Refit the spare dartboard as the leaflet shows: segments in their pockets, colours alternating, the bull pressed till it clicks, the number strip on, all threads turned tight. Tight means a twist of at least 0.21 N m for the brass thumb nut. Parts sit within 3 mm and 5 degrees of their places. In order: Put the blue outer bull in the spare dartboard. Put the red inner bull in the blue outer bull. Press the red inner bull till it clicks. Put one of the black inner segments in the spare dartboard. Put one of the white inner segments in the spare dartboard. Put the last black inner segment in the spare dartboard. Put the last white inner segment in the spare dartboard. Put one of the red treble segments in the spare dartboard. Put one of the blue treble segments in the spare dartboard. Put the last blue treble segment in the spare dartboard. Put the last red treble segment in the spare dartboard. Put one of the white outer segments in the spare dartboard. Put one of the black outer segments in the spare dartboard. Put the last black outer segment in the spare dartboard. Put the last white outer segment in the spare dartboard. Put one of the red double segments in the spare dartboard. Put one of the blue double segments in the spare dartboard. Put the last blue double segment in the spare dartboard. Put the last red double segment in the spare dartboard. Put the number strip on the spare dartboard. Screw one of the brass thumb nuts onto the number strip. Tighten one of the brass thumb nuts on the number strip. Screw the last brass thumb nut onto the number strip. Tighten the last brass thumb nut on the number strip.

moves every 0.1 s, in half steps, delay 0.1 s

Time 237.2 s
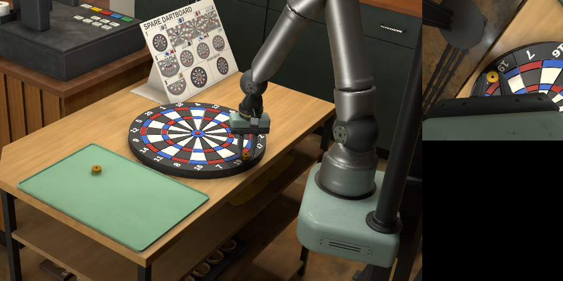C530 R546748655500600500400500498025e587610640

R498500499500612500500
R498500499500612500500
R498500499500614500500
R498500499500614500500
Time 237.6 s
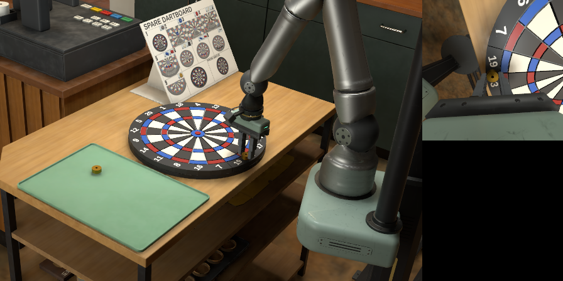C530 R546748655500600500434500575025e585610636

R498500499500612500500
R497500501500612500500
R497500501502614501500
R497500501502614501500
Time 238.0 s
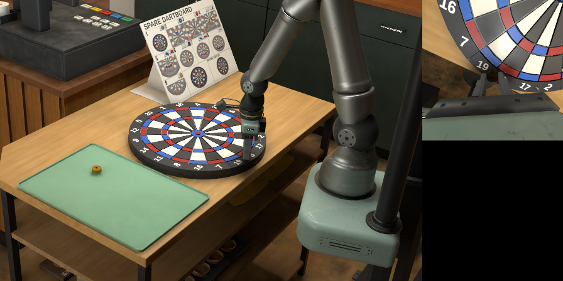C530 R546748655500600500513500599025e582610632

R497500501500614500500
R497500501500614500500
R497500501500612500500
R497498503502614501500
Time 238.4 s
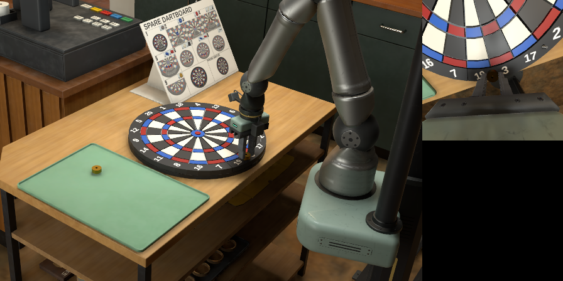C530 R546748655500600500584500554025e579610628

R498498504502614501500
R499498502500614500500
R499498502500614500500
R499498502500614500500
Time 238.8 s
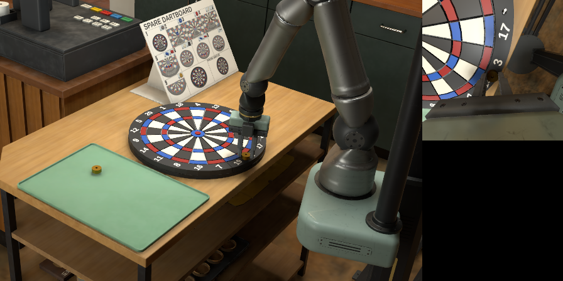C530 R546748655500600500595500470025e577610624

R499498502501612498500
R501498503501612498500
R501498503500612500500
R502498501500606500500
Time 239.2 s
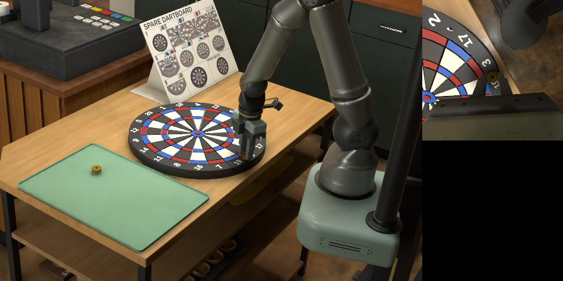C530 R546748655500600500539500408025e573611619

R502498501501592498500
R502498501501574498500
R502498501500558500500
R500498500500544500500
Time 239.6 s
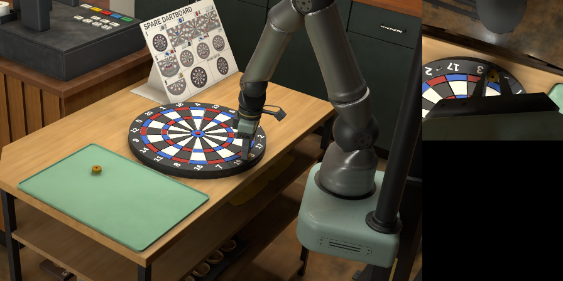C530 R546748655500600500471500404025e570612614

R500498500501532498500
R500498500501522498500
R500498500500518500500
R500498500500512500500
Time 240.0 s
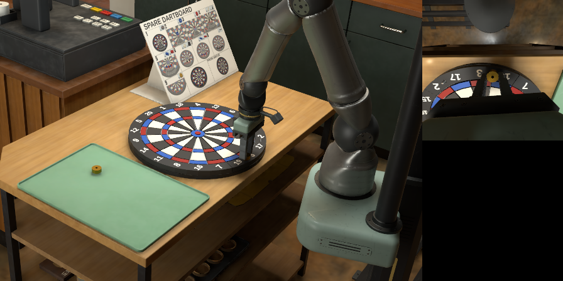C530 R546748655500600500448500414025e568613612

hold
hold
R500498500500504500514
hold
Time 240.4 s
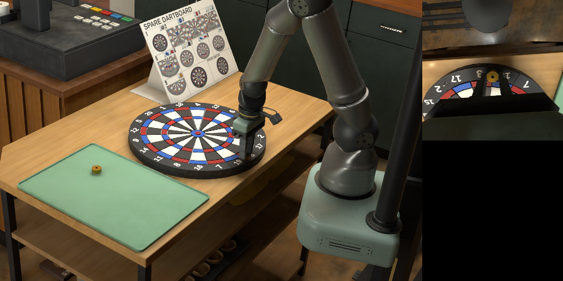C530 R546748655500600500445500417025e568613611

hold
R500502500500500500500
R500498500
R500486500
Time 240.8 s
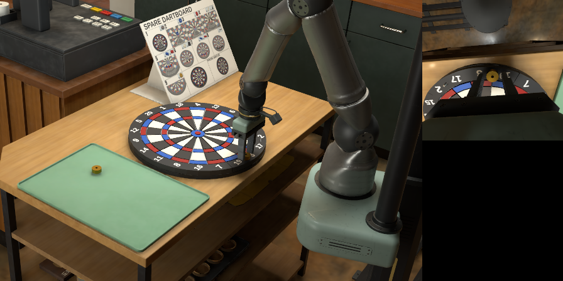C530 R546748655500600500444500417039e568613611

R496474498500496500497
R473474493500478500500
R446482490500458500500
R421490486500436500500
